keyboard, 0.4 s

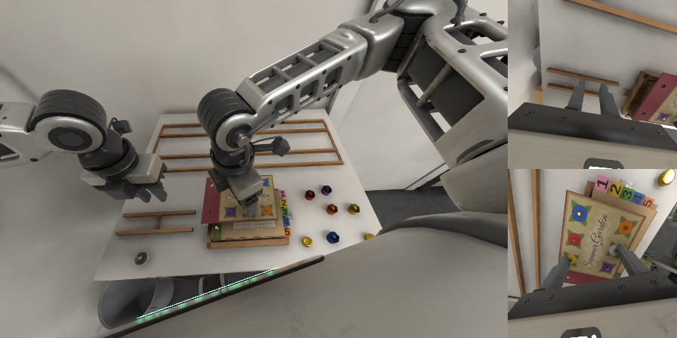R -33 349 173, 0 100 0, 53 0 -85, 87. L -225 349 169, 0 100 0, 100 0 6, 26. Base. Head -17 55. Camera 1210, 0 82 57, 100 0 0

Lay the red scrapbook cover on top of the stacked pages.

R> d15 f5 s24 e1 x15
